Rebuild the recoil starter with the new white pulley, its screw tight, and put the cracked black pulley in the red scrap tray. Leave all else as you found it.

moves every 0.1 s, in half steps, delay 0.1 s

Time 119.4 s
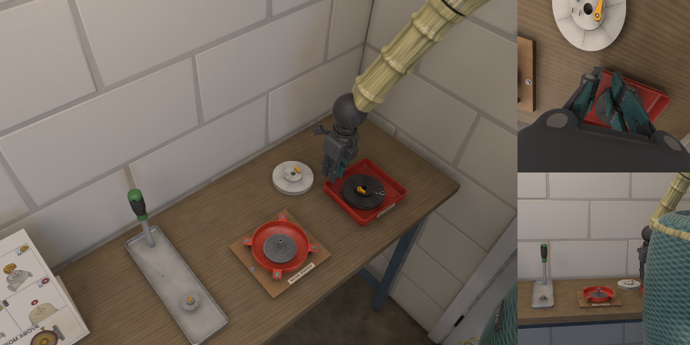C549 R555739458494600502577504564019e619580449

R582500468499492492500
R576502469499492492500
R558502477497494493500e516488491
R537502484e508494494
R516500493498498496500e504498500
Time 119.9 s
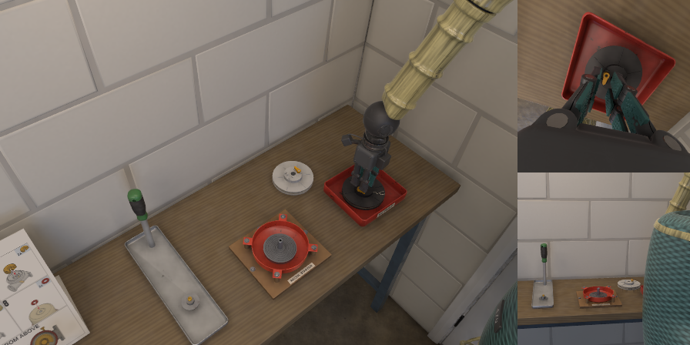C549 R574740450498600500572501569019e626574445

Re501500502
hold
hold
hold
R499510498502502499500
R499520498
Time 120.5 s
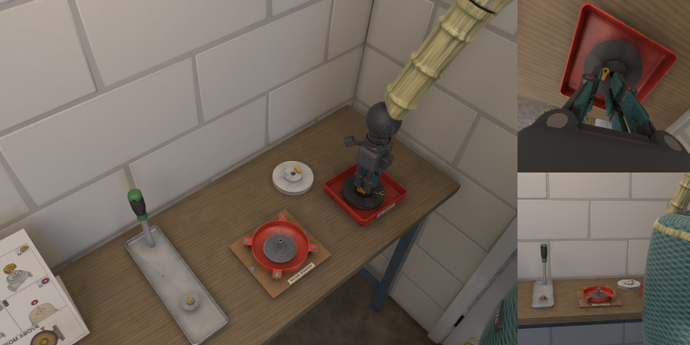C549 R575740450500600500572501569019e627574445

R497528499500502500500
R497532499
R500526500
R500514500
R499504498
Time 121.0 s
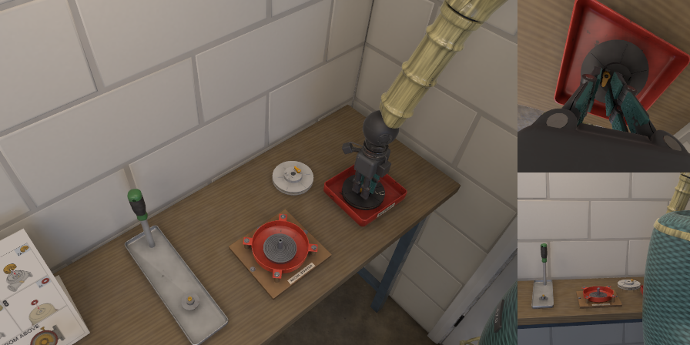C549 R575747450500600500573500568019e618577445

hold
hold
R500500500500500500481
hold
hold
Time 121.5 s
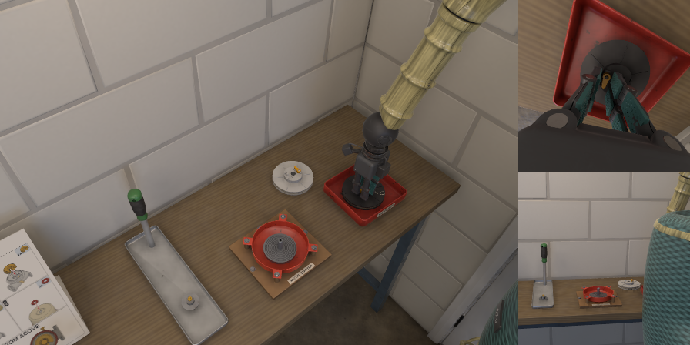C549 R575747450500600500573500568018e618578445

hold
hold
hold
R498484501
R494470501
R478462505500502500500
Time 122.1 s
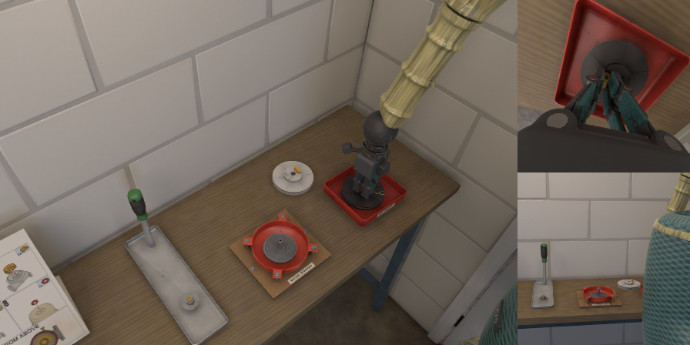C549 R574745450500600500573500568011e619577445

R459464511
R430478520500504500500
R412496523500504500500
R403506527500504500500
R401508528500504500500e450540515
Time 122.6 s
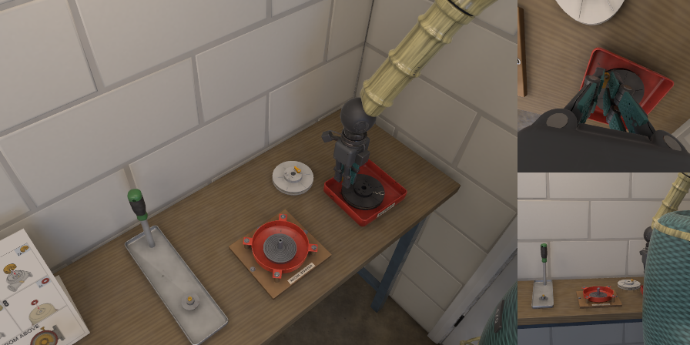C549 R558740454500600500575500566011e621578448

R400508526501504502500e447540513
R400508526501504502500e448540512
R405508527501506502500e449540509
R413508525e462546519
R434504518501502502500e482542528
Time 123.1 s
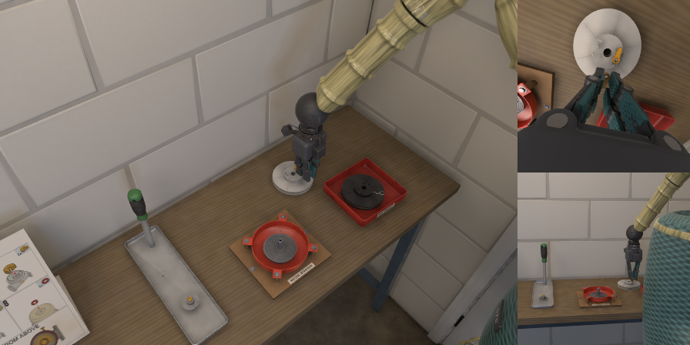C549 R532742462501600500578500563011e608590452

R457502512501502502500e492530521
R480500504e495512509
Re498504501
R499498498
hold
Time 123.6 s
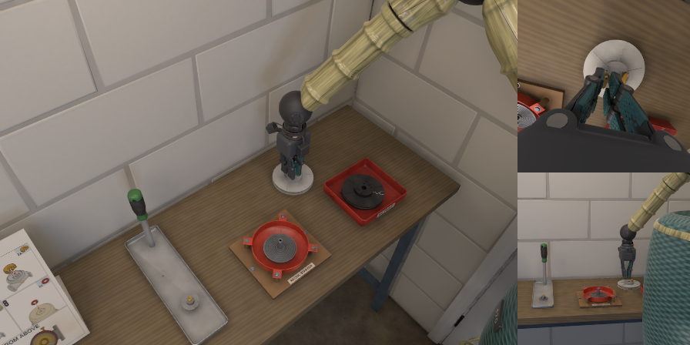C549 R524742464500600500579500562011e604596456

hold
hold
R502506499
R502512499
R501518502
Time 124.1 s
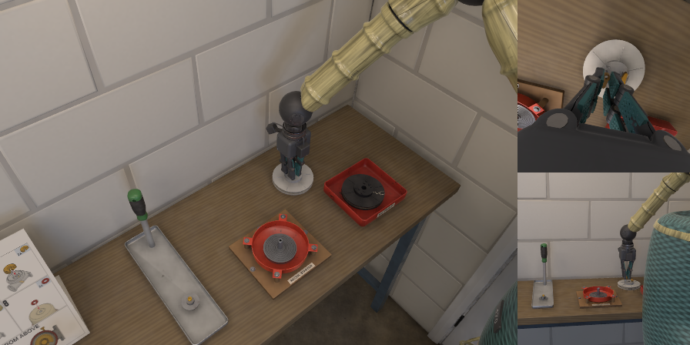C549 R524743464500600500578500562011e604597456

R499518503
R500516500
R501514497
R501510497
R499506498
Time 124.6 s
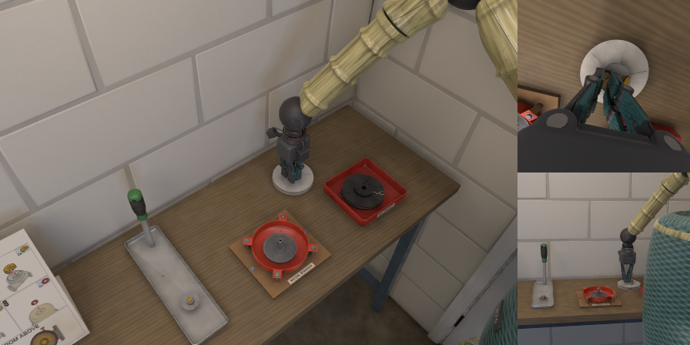C549 R524748465500600500578500562011e602599457

R500502500
hold
hold
hold
R499500498500500500510
R499500498500500500508
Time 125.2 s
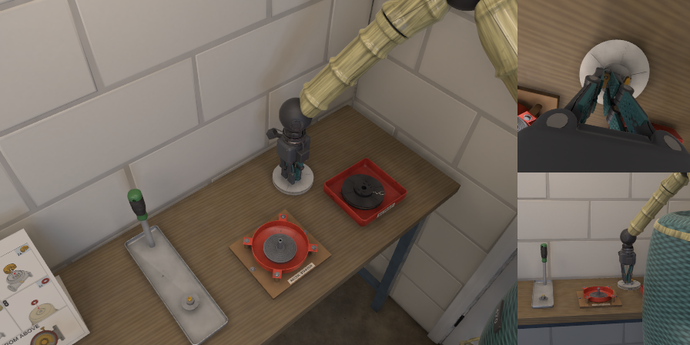C549 R524748465500600500578500562011e602600457

hold
hold
hold
hold
R500484500
R502470499
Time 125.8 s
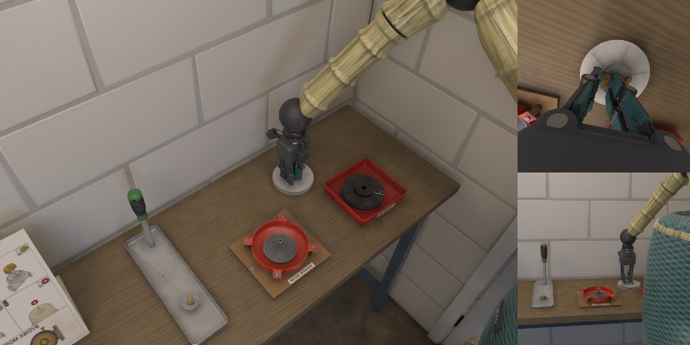C549 R524748465500600500578500562019e602600457

R504460498501498506500e527474497
R504464498501494513500e536472502
R504480500502490519500e541478508
R509502500502488525500e538486512
R512512501505486531500e529484502
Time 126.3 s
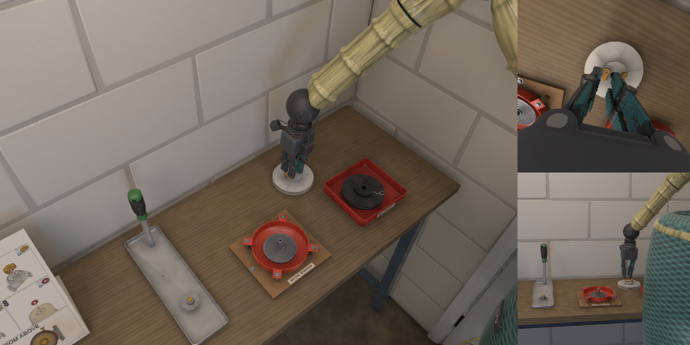C549 R525741464491600501576506565019e609594458

R512512501507486532540
R510510498511486530540
R512508497515486528540
R512504497517486528533
R512500497518488525500e412468386
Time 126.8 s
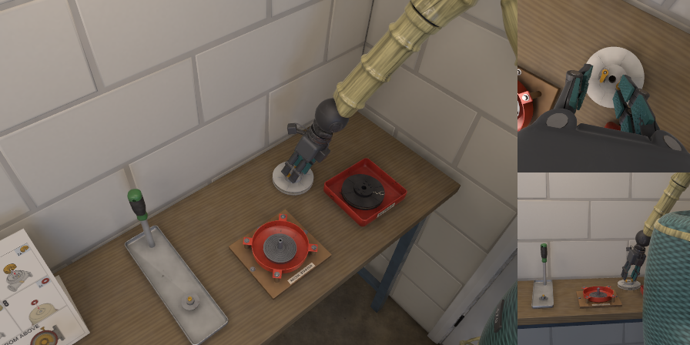C549 R528744465464593506562520576059e609587451

R513498499520488522500
R512496503523488523500
R512492501527488521500
R512488501528488518500
R509486500529490516500
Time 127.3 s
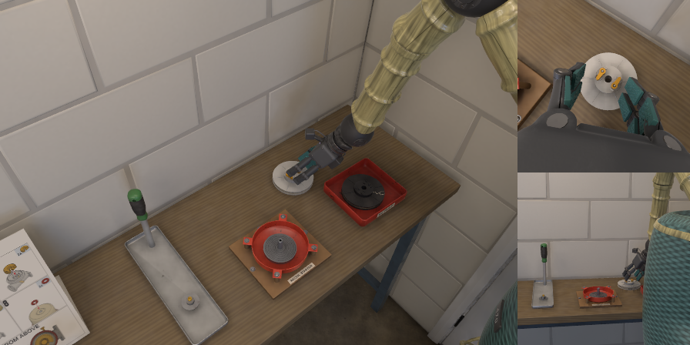C549 R531743465443581517549516586068e585584420

R510486502528492514500
R509490500523492512500
R504492500517494508500
R503496501
R502498499503500501500
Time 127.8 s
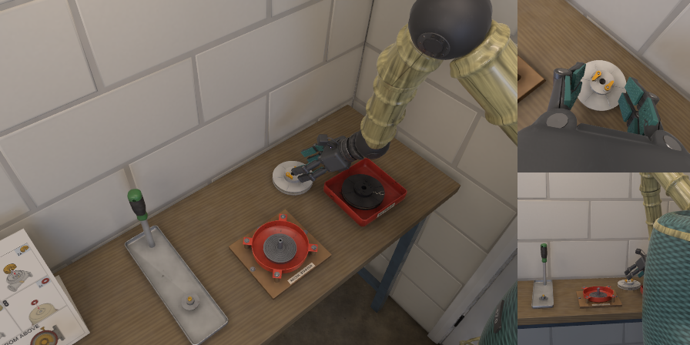C549 R534740465433568529540501592068e571590402

hold
R500500500
hold
hold
R492506501
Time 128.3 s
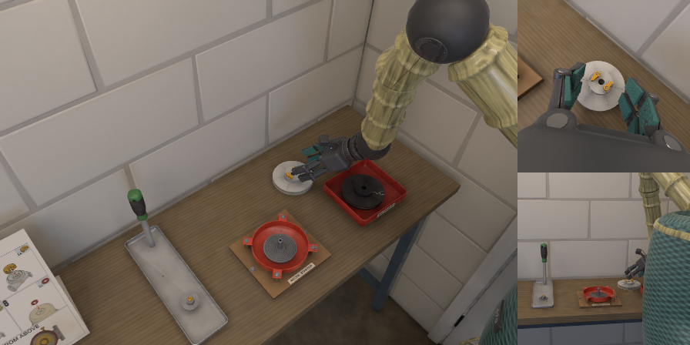C549 R534739466432568529540500592068e571590401

R485514505
R474524509
R468530512
R470530511
R476524510
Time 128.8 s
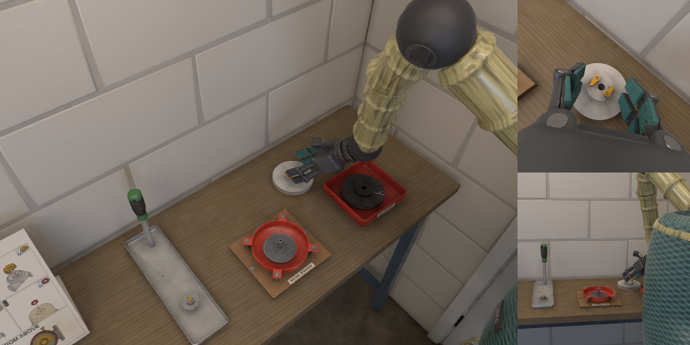C549 R528744467432568529540500592068e567595403

R484514507
R491508504
hold
R499500498
R499500498500500500460
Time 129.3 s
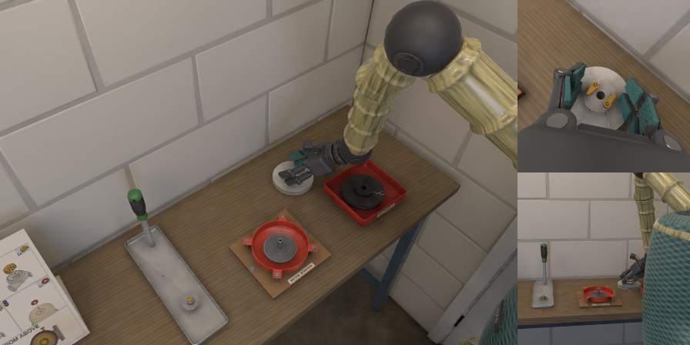C549 R524748469432568529540500592068e565599405

R500500500500500500460
R500498500500500500460
R502498499500500500490
R501498497500500500490
R499500498500500500490
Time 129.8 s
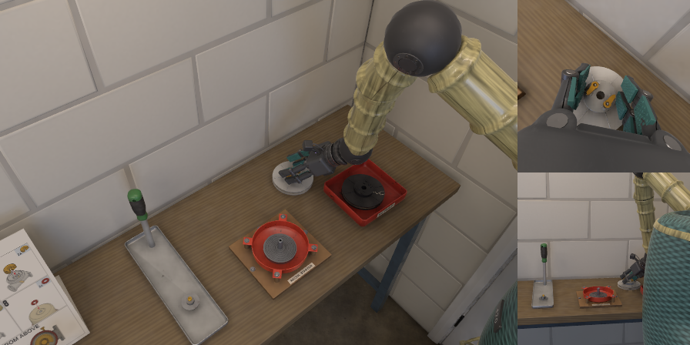C549 R524748469432568529540500592055e565599405

hold
R500498500
hold
hold
hold
R500484500
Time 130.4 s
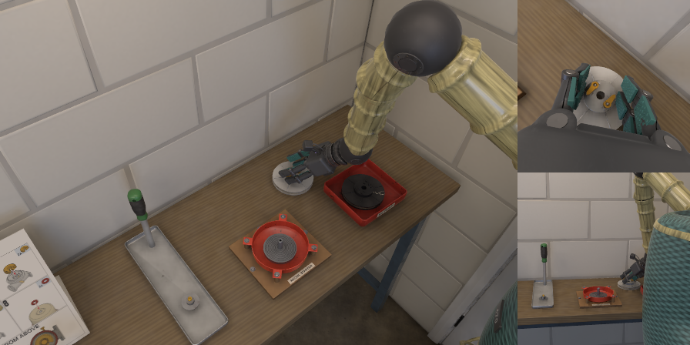C549 R524748469432568529540500592055e565599405

R499468498
R495448489500496500500
R489432474500490500500
R477434453500482500500
R469446435500474500500
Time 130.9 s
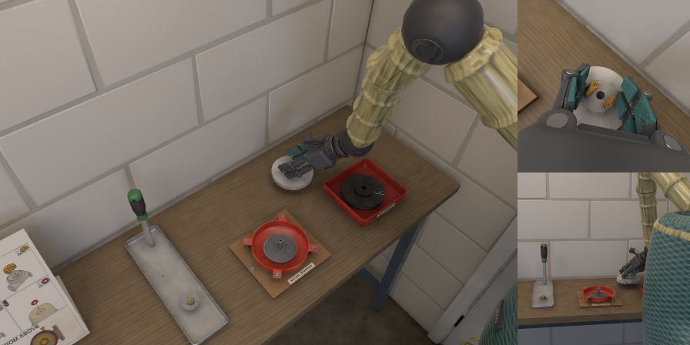C549 R523738467432568527537500593055e571590402

R466458423500468500500
R467466414500466500500
R471474410500466500500
R476480406498464501500
R481488401498464501500e512486488
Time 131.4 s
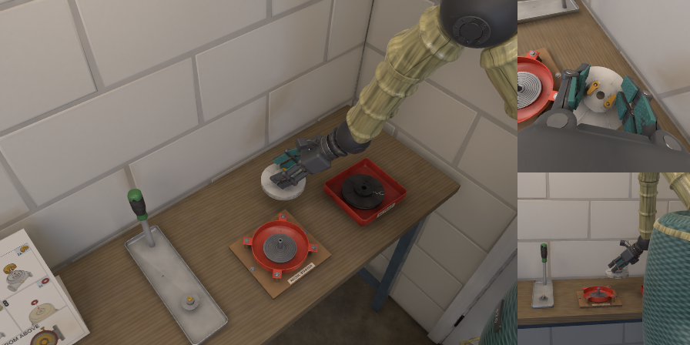C549 R515727446427568508510499599055e580579395

R486496403498464501500e505492481
R493504400500464500500e499498483
R497510399500466500500e496500486
R501514403498468501500e491504484
R503518411497470499500e486510484
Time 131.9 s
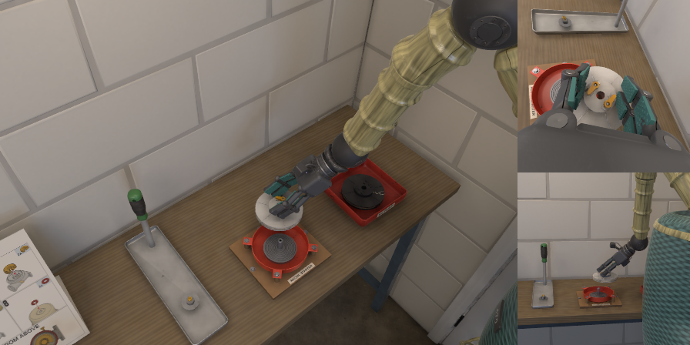C549 R512726420428568485478499598055e581577390

R505516432497478499500e490508493
R504512455500484500500e501502517
R503506477e506500524
Re504500514
hold
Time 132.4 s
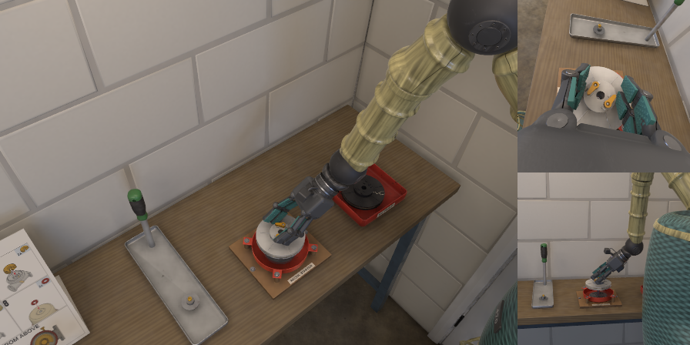C549 R512730404432568472461500592055e580578390

hold
hold
R501504502
R501506502
R500508500
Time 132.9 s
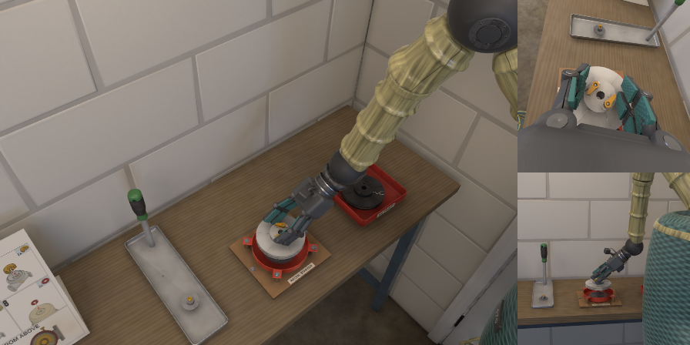C549 R512730404432568472461500592055e580578390

R499510498
R501510497
R502508499
R500508500
R500510500
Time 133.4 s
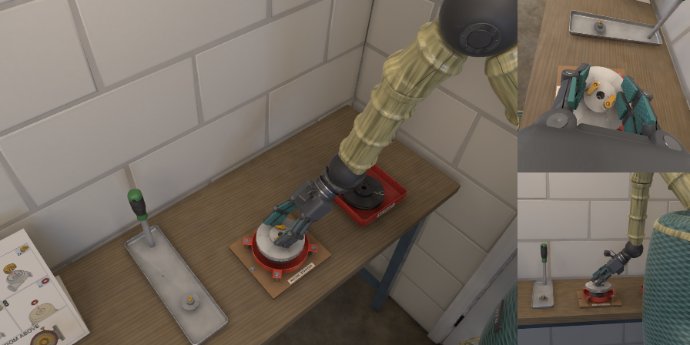C549 R512733404432568472461500592055e578580391

R500510500
R500510500
R499510498
R501510497
R502510499
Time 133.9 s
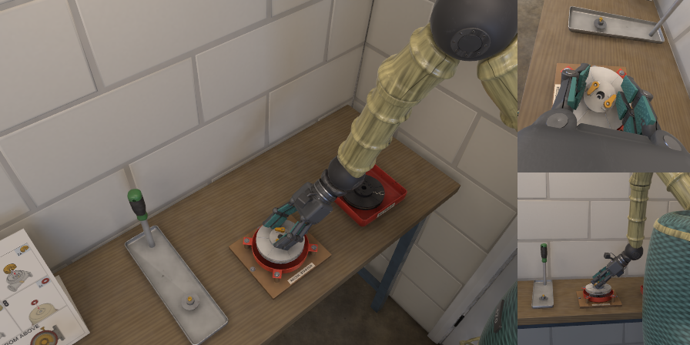C549 R512736404432568472461500592055e575582392

R500510500
R500510500
R500510500
R500510500
R500508500
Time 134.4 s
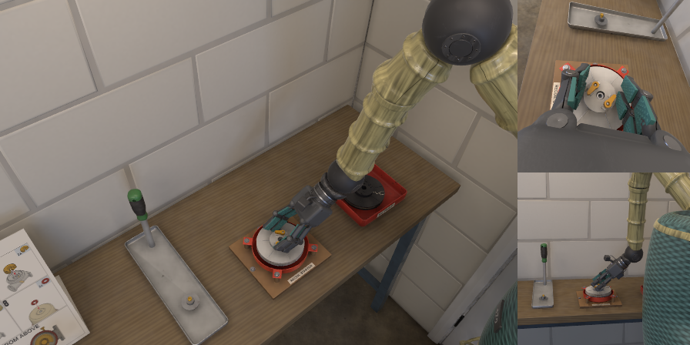C549 R512739404432568472461500592055e573585392

R502508499e492510497
R501508497e491510495
R499508498e491510500
R500508500e493508503
Re497506503
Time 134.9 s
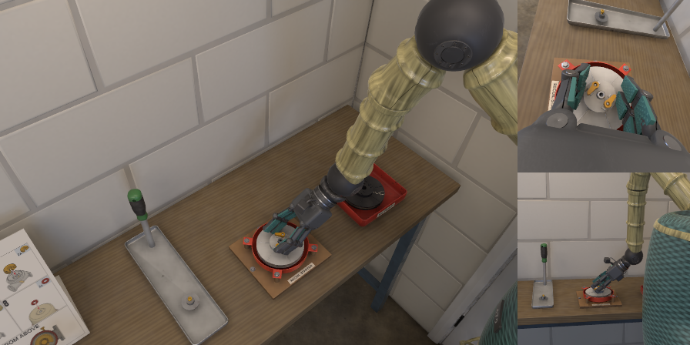C549 R512741404432568472461500592055e571587392

hold
hold
hold
R500500500500500500500
hold
hold
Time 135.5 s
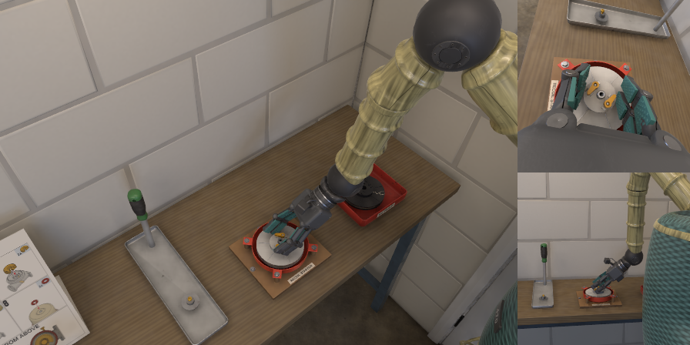C549 R512741404432567471461500592055e571587393

hold
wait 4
R500500500500500500513
hold
hold
hold
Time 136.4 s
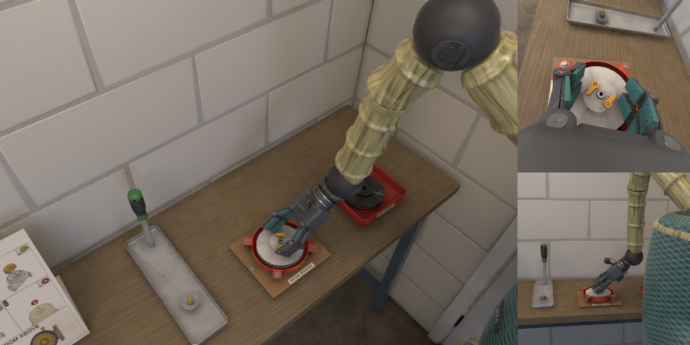C549 R512742404432567471461500592069e571588393

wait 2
R510490502
R518480507
R522466510498498496500
R515460509498498490500
R480464500495494485500e537466510
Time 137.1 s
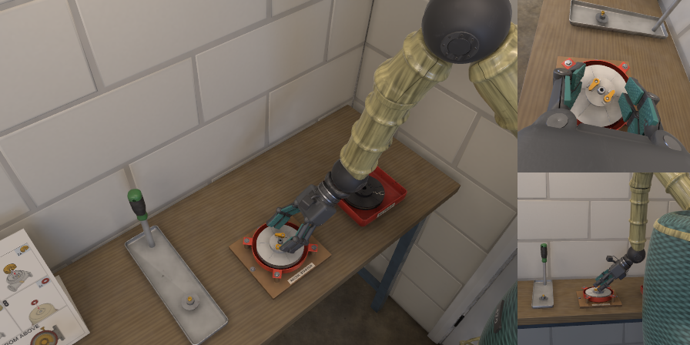C549 R515738406433568471461501592069e575584394

R445474485493490479500e522484510
R419484475491490475500e499502503
R408490470491490480466e476518486
R407496462492488486500e461530471
R410504454493486490500e456538475
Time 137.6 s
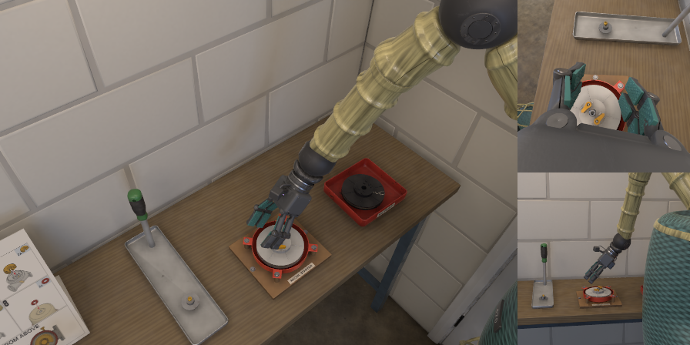C549 R501731402448576461455514588067e578581394

R409508448495486498500e467538515
R415512446497488508500e471538528
R421518445499488518500
R428522440502488523500
R438526438503490527500e473542527
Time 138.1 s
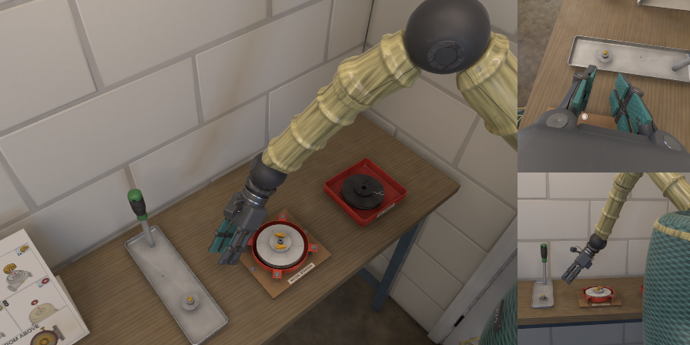C549 R477734388453575453444516581035e568591395

R451526447505490526500
R466520463505494522500
R481512478503496516500
R494506487
R498500496500500504500
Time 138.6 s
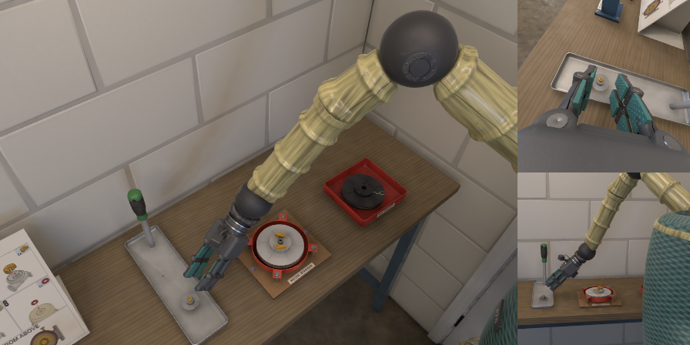C549 R465740376443566451436501576035e562600399

hold
hold
R494510492
R486520484
R476532476
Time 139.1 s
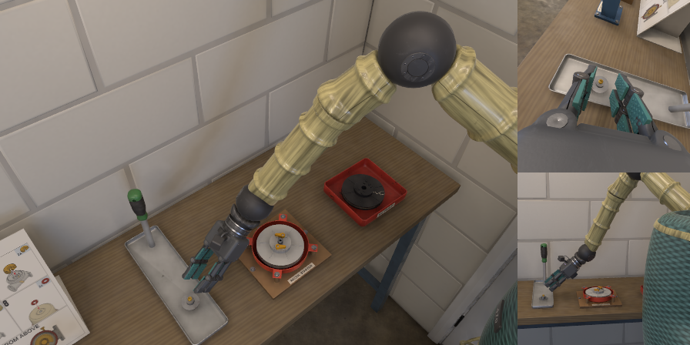C549 R464740375442565451436500576035e561601400

R470536472
R473532475
R482524484
R492514492
R497506499
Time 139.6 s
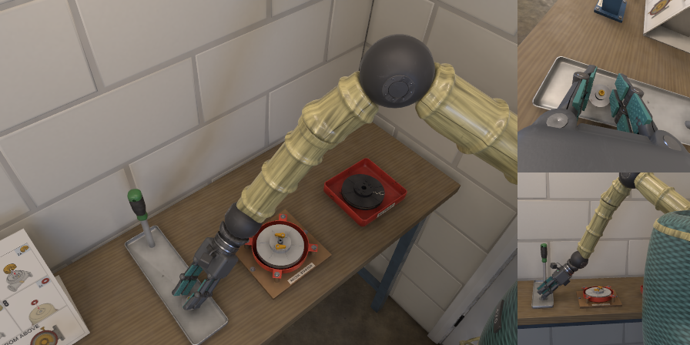C549 R458749369442565451435500576035e555610398

R500502500
R500502500500500500490
R500502500500500500490e499500492
R500502500500500500490
R501502497500500500476
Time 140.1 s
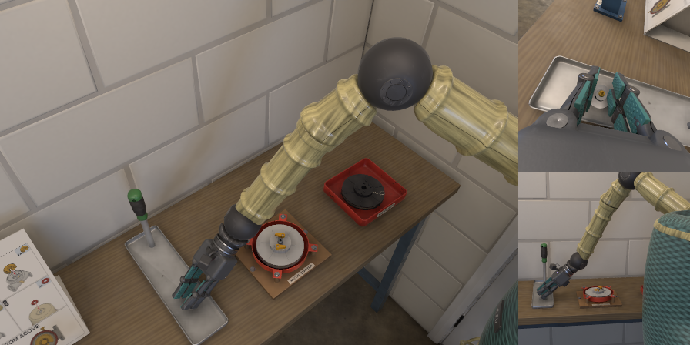C549 R457749369442565451436500576025e555611397

hold
hold
hold
hold
R502486499
R505470502
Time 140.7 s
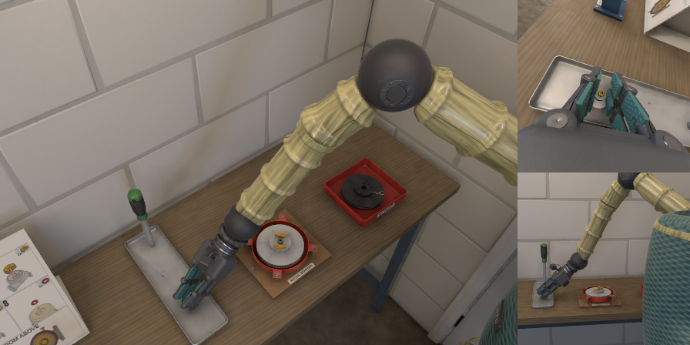C549 R457749369442565451436500576019e555611397

R519452513500506500500
R537448525500512500500e538444501
R559456540500516500500e541440499
R575470550500520500500e542442497
R584478557500524500500e540444491
